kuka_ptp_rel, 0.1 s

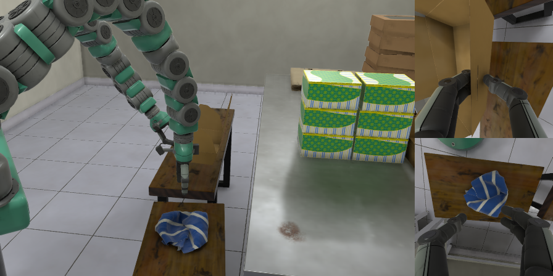R joints -6 17 -8 24 19 11 -64, 611 -85 682, 0 1 -100, 39 92 1, 61, tips 0 -40 146, 12 38 147, -12 38 147. L joints 0 22 18 20 58 10 -126, 773 278 652, 50 -40 -77, -60 48 -64, 0, tips 0 7 145, 12 -10 147, -12 -10 147. Camera 87 -1112 1305, 47 80 -38, 86 -50 2

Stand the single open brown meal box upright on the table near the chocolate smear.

R: PTP_REL {A1 1.40, A2 -0.71, A3 0.44, A4 0.70, A5 -0.12, A6 -0.20, A7 -2.39}
R: GRIP(60.9)
L: PTP_REL {A1 -0.78, A2 -0.98, A3 -0.21, A4 1.01, A5 0.22, A6 -1.04, A7 0.74}
